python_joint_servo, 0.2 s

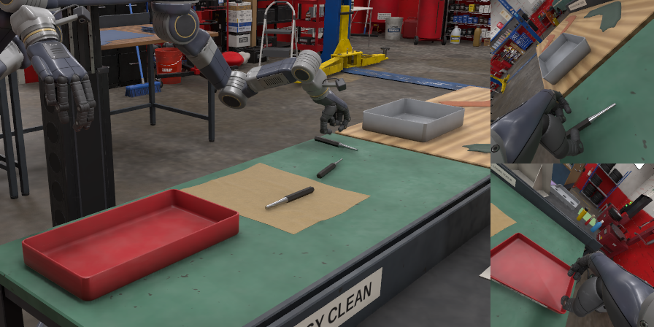R joints 68 74 -49 104 65 -98 19, 474 -353 244, 0 0 -100, 100 0 0, 40, tips 15 19 124, 23 74 125, 6 74 125, -10 40 66, -21 39 59. L joints 79 47 -69 95 8 -102 75, 409 522 33, 0 0 -100, -8 -100 0, 19, tips 17 -23 107, 17 -70 107, 6 -44 74, -10 -40 66, -22 -39 59. Torso joints 542. Base. Camera 1428 -901 520, -66 68 -32, 72 70 1
right.servo_j([1.195, 1.287, -0.855, 1.813, 1.141, -1.715, 0.326])
right.gripper.move(0.040)
right.move_thumb(0.015, 0.019, 0.124)
right.move_index(0.023, 0.074, 0.125)
right.move_middle(0.006, 0.074, 0.125)
right.move_ring(-0.010, 0.040, 0.066)
right.move_little(-0.021, 0.039, 0.059)
left.servo_j([1.376, 0.813, -1.196, 1.654, 0.138, -1.777, 1.306])
left.gripper.move(0.019)
left.move_thumb(0.017, -0.023, 0.107)
left.move_index(0.017, -0.070, 0.107)
left.move_middle(0.006, -0.044, 0.074)
left.move_ring(-0.010, -0.040, 0.066)
left.move_little(-0.022, -0.039, 0.059)
torso.move(0.542)
base.move(0.000, 0.000, 0.000)

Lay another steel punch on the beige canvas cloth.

right.move_middle(0.006, 0.075, 0.125)
left.servo_j([1.411, 0.772, -1.230, 1.649, 0.114, -1.718, 1.284])
left.move_index(0.017, -0.071, 0.107)
left.move_middle(0.006, -0.044, 0.073)
left.move_little(-0.021, -0.039, 0.059)
